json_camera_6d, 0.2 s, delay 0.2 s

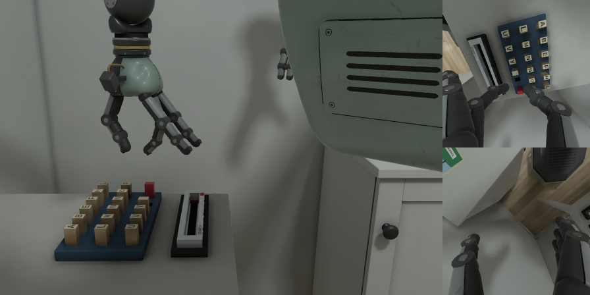R 202 -185 946, -1 96 27, -62 21 -76, 126, tips 0 -75 145, 23 74 147, 0 74 147, -23 74 147. L -144 -6 664, -1 96 28, -96 -9 26, 25, tips 0 22 145, 23 -99 133, 0 -20 146, -23 -99 133. Base. Camera 325, 1 -96 -27
{"right": {"position": [0.202, -0.185, 0.946], "rotation": [0.785, 0.175, -0.594, -0.619, 0.208, -0.757], "gripper": 0.126, "thumb": [0.000, -0.075, 0.145], "index": [0.023, 0.074, 0.147], "middle": [0.000, 0.074, 0.147], "ring": [-0.023, 0.074, 0.147]}, "left": {"position": [-0.144, -0.006, 0.664], "rotation": [-0.276, 0.263, -0.924, -0.961, -0.087, 0.262], "gripper": 0.025, "thumb": [0.000, 0.022, 0.145], "index": [0.023, -0.099, 0.133], "middle": [0.000, -0.020, 0.146], "ring": [-0.023, -0.099, 0.133]}, "base": [0.000, 0.000, 0.000]}

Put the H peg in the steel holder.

{"right": {"position": [0.203, -0.185, 0.946], "rotation": [0.785, 0.174, -0.595, -0.620, 0.209, -0.757], "gripper": 0.126, "thumb": [0.000, -0.075, 0.145], "index": [0.023, 0.074, 0.147], "middle": [0.000, 0.074, 0.147], "ring": [-0.023, 0.074, 0.147]}, "left": {"position": [-0.147, 0.008, 0.665], "rotation": [-0.012, 0.281, -0.960, -1.000, -0.018, 0.007], "gripper": 0.025, "thumb": [0.000, 0.022, 0.145], "index": [0.023, -0.103, 0.128], "middle": [0.000, -0.021, 0.146], "ring": [-0.023, -0.103, 0.128]}, "base": [0.000, 0.000, 0.000]}
